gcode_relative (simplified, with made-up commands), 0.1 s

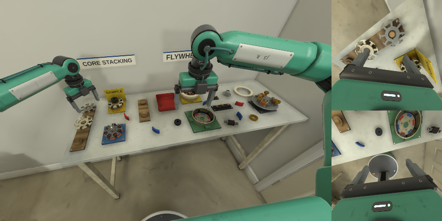R 476 -158 1014, 0 0 -100, 0 -100 0, 110. L 692 323 884, -1 -1 -100, 78 -63 0, 100. Base. Camera 137 -11 1322, 72 -10 -69, -13 -99 0

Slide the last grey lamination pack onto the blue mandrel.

T2 G91 G1 X8.4 Y7.6 Z-7.4 A-0.2 B0.1 C-1.1 S99.9
